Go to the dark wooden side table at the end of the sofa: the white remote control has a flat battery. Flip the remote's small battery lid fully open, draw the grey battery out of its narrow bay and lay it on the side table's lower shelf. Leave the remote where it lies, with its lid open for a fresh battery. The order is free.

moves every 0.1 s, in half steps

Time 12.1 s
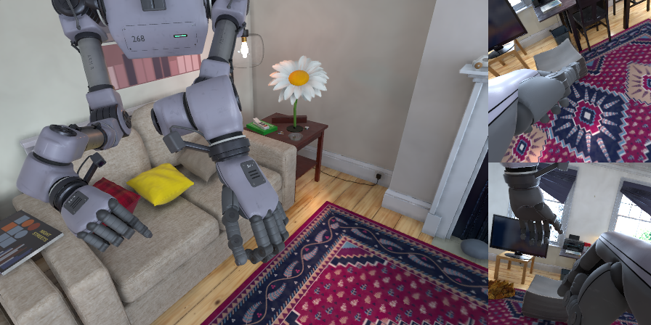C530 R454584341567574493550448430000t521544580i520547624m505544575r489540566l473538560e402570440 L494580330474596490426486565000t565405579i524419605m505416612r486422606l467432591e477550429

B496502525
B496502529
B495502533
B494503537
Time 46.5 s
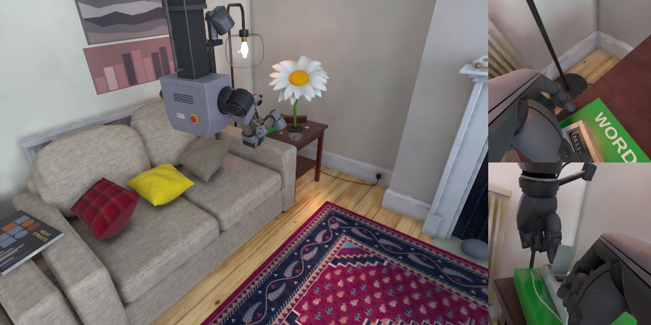C530 R525690717453573551509447584000t521544580i520545624m505544575r489540566l473538560e503664604 L512689745538592494548474416040t515492625i524417626m505457574r489460566l473462559e457641660

L495504497t498505499
L496504499
L496504499
L496502499t499501499
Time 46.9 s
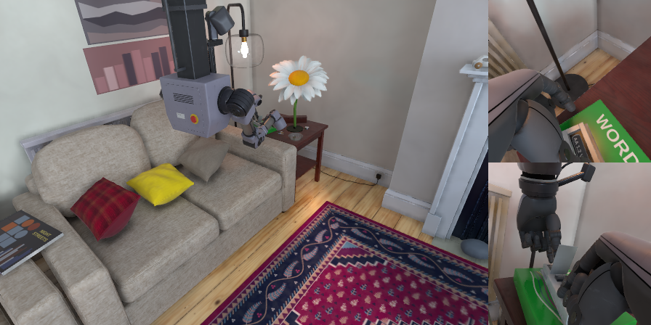C530 R525690717453573551509447584000t521544580i520545624m505544575r489540566l473538560e503663604 L511689746538592494548474416044t515495624i524417626m505457574r489460566l473462559e457641661

Lt499499500
Lt499497500
Lt500496500
Lt501499500i500502500
L499500494t501497501i500503500
L501496494t501487500i499513499m500500498r500500498l500500499
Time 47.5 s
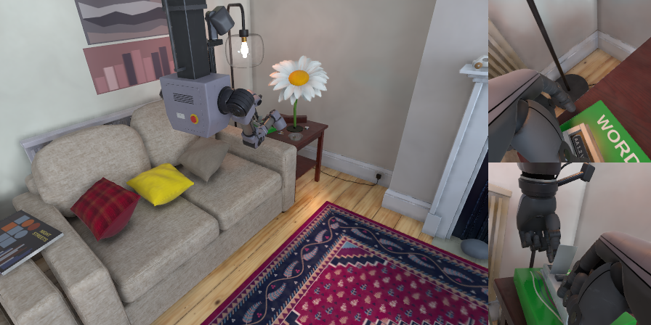C530 R525690717453573551509447584000t521544580i520545624m505544575r489540566l473538560e503663604 L511689746538592494548475416041t514494624i524418626m505457574r489460566l473462559e457641661

L501494494t502475498i498523496m500500497r500500497l500500497
L501496494t502475497i498522495m500500497r500500497
L502500489t500505500i501490501m500500502r500500502l500500501
L503500487i502480503
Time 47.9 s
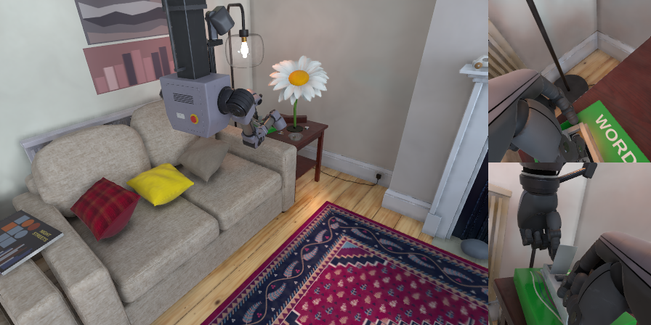C530 R525690717453573551509447584000t521544580i520545624m505544575r489540566l473538560e503663604 L512688745538592494548475416010t516473623i522438623m505457571r489460563l473462557e457641660

L505502485
L503504487
L503506487i500499500
L502506489
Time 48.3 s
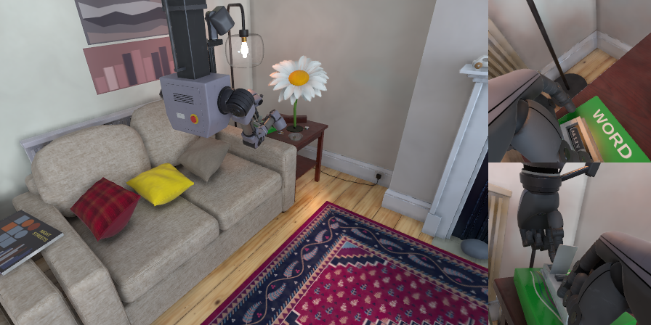C530 R525690717453573551509447584000t521544580i520545624m505544575r489540566l473538560e503663604 L513688743538592494548475416035t515488624i524419625m505457574r489460566l473462559e458642659

L500508492
L499508494
L499510494
L499510494
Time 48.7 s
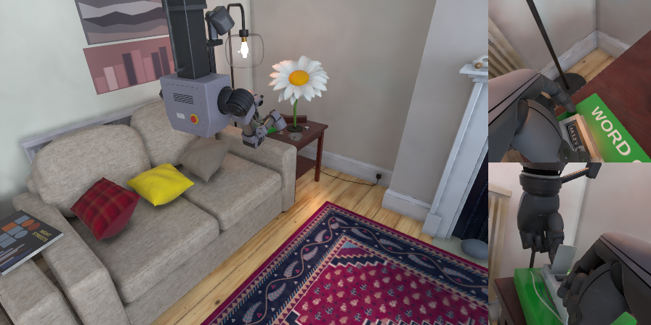C530 R525690717453573551509447584000t521544580i520545624m505544575r489540566l473538560e503663604 L513689743538592494548475416034t515487624i524419625m505457574r489460566l473462559e458642658

L499508494
hold
Lt500502500
hold
Lt500501500i500502500
L497504495t500500501i500505500
Li499508500
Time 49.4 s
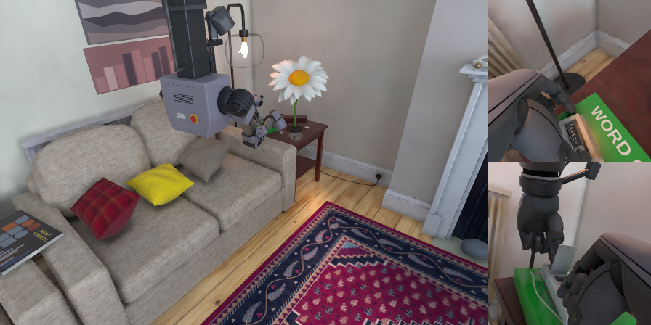C530 R525690717453573551509447584000t521544580i520545624m505544575r489540566l473538560e503663604 L513689743538592494548474416033t515487624i523421625m505457574r489460566l473462559e458642658

Li499510500
L497504495t499501500
Lt500492499i500505499m500500499r500500499
Lt500491499m500500498r500500498l500500499
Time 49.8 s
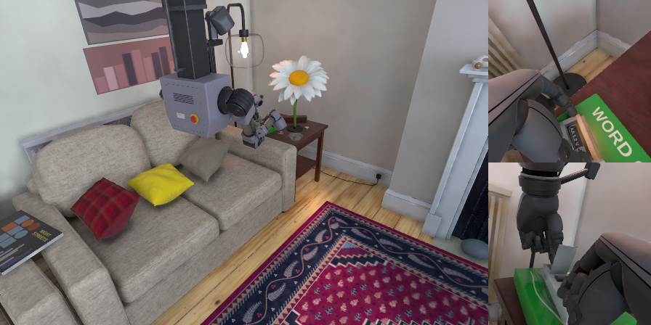C530 R525690717453573551509447584000t521544580i520545624m505544575r489540566l473538560e503663604 L513689743538592494548475416031t515488625i523426626m505457574r489460566l473462559e458642658

Lt500489499i500506499m500500497l500500498
Lt500492499r500500498
Li500508499
Lm500500499
hold
R497502495500500500500 L497502495l500500499
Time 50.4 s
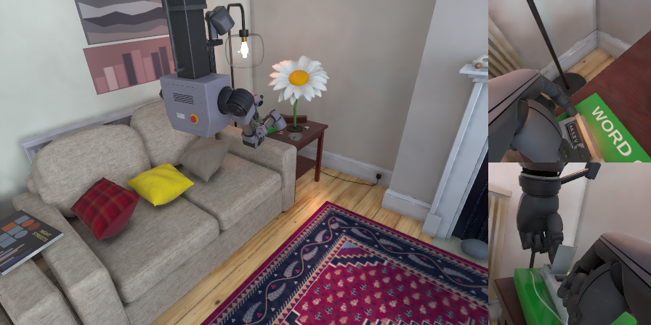C530 R525690717453573551509447584000t521544580i520545624m505544575r489540566l473538560e503663604 L513689743538592494548475416028t516484624i523426626m505457571r489460563l473462557e458642658

hold
hold
Lr500500499
hold
Ri500495497
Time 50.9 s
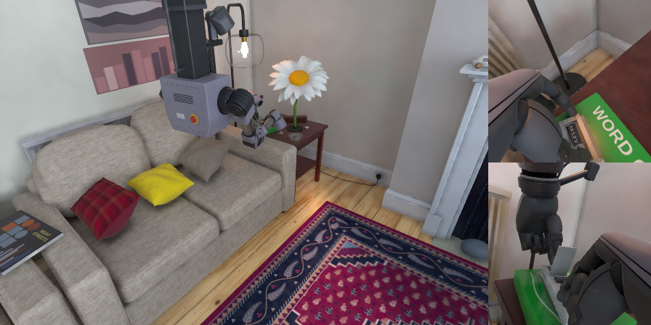C530 R524689717453572551509447584000t521544580i520540621m505544575r489540566l473538560e503664604 L513689743538592494548475416028t516484624i523426626m505457571r489460562l473462556e458642658

Ri500496498
hold
L500504498t500494500i500506499
R499510496i500497498 L498506500495500497500t500497500i500503500
R497516495 L497508503490500494500t500499500i500501500
R497522495i500498498 L495508503486500493500t500499500i500500501
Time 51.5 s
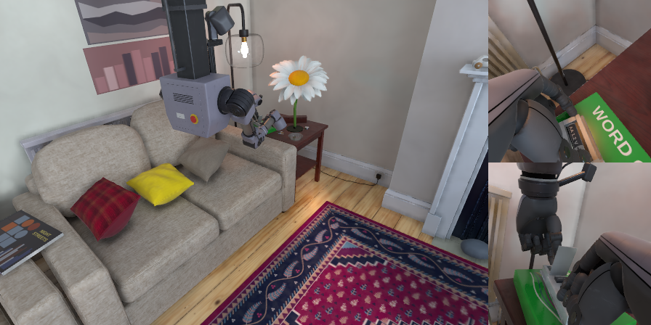C530 R525689717453572551509446584000t521544580i520541621m505544575r489540566l473538560e503664604 L513690743540591490548470417030t515487624i523426626m505457571r489460562l473462556e457641660

R496526493 L495510503486500493500i500501500m500500504r500500504l500500503
R496528493 L495508503488500493500t500490499i499508498m500500503r500500503l500500502
Ri500497499 L496504501491500496500m500500501r500500501l500500501
L498502499493500498500t500488499m500500498r500500498l500500499
